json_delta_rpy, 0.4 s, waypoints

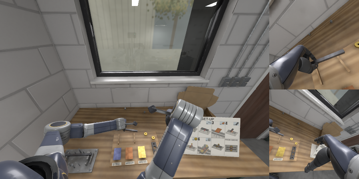R 466 -38 398, 0 0 -100, 100 0 0, 96, tips 15 -12 123, 21 106 124, 4 106 125, -13 107 122, -28 104 102. L 559 269 117, 0 0 -100, -93 -38 0, 0, tips 14 -36 124, 17 -57 126, 6 -44 65, -9 -41 57, -21 -40 52. Base. Camera 120 31 802, 82 27 -51, 31 -95 0

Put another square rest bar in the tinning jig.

{"right": {"position": {"x": 0.0, "y": -0.1, "z": 0.0}}, "left": {"position": {"x": 0.5, "y": -0.6, "z": 1.0}, "rotation": {"roll": -0.1, "pitch": 0.0, "yaw": 0.0}, "thumb": {"thumb_x": 4.9, "thumb_y": -24.8, "thumb_z": -10.9}, "index": {"index_x": 4.4, "index_y": 26.6, "index_z": -12.7}, "middle": {"middle_x": 0.0, "middle_y": -0.5, "middle_z": -0.9}, "ring": {"ring_x": -0.9, "ring_y": -1.2, "ring_z": -1.9}, "little": {"little_x": 0.0, "little_y": -1.0, "little_z": -0.8}}, "base": {"forward": 0.1, "left": 0.0, "turn_left": 0.0}}
